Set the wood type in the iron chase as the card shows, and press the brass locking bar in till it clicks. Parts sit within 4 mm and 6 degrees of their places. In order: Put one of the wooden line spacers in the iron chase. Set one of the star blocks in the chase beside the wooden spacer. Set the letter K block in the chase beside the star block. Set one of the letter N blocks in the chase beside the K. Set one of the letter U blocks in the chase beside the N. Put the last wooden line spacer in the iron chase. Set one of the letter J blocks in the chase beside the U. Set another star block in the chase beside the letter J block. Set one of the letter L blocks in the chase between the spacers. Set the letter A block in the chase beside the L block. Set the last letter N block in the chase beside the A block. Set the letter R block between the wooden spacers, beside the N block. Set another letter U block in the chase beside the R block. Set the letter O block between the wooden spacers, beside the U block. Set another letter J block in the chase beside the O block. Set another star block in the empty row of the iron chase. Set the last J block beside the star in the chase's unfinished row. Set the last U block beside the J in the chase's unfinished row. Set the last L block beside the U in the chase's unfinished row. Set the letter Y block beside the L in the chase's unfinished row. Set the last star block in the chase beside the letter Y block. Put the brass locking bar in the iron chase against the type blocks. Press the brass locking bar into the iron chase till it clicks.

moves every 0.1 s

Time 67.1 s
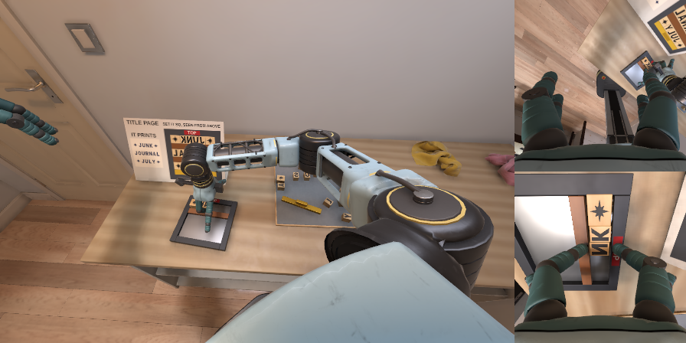C550 R457640332500600500516500599032t519476631i519524631m481594614r481406614e534577332 L387553309500600500581500559112t519566631i519434631m481434631r481566631e401511235 E464550

R503482501500499500500e502490504
R515478508500493500500
R530481516500486500500
R544488525500480500500
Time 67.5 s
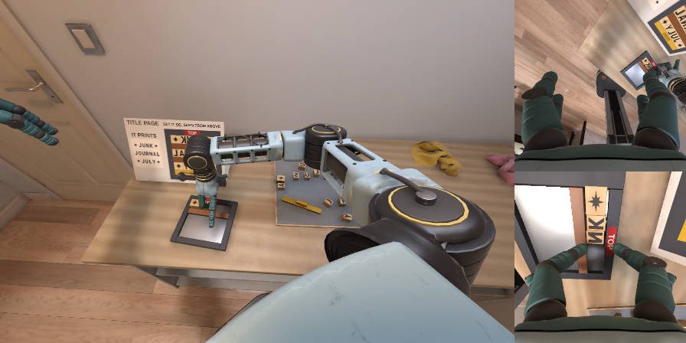C550 R462634335500600500509500600032t519476631i519524631m481594614r481406614e539574334 L387553309500600500581500559112t519566631i519434631m481434631r481566631e401511235 E464550

R553494530500476500500
R557498532500474500500
R558499533500473499500
R557500533500473499500
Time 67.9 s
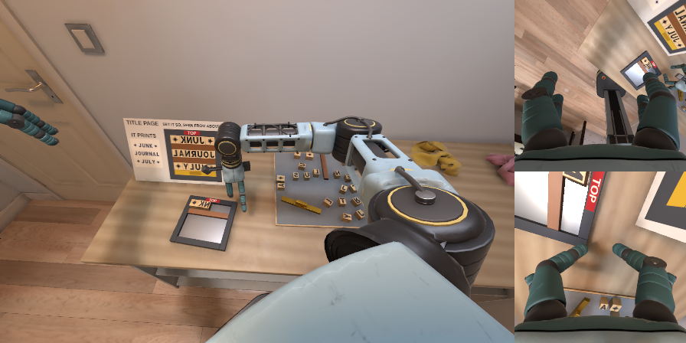C550 R480632346499600500479500598032t519476631i519524631m481594614r481406614e556570334 L387553309500600500581500559112t519566631i519434631m481434631r481566631e401511235 E464550

R557500533500473499500
R557500532500473500500
R557500532500473499500
R557500532500473499500
